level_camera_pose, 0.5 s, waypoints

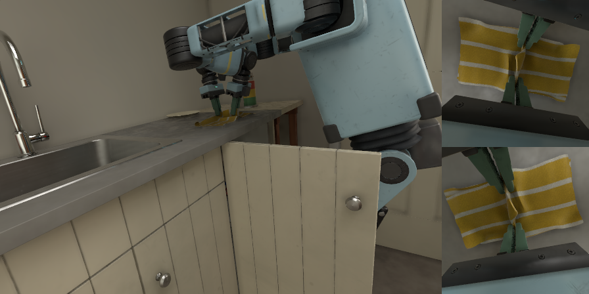R -25 121 1016, 15 98 -11, -59 0 -80, 4. L 42 118 965, -28 94 20, 59 1 81, 5. Base. Camera 1064, -3 26 96, 99 12 0
R494530504515598489441500420004 L510530491472594520559501581005 B500500500

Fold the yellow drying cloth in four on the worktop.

R494527504516598489440501420000 L510527491472594520560500580000 B499500500
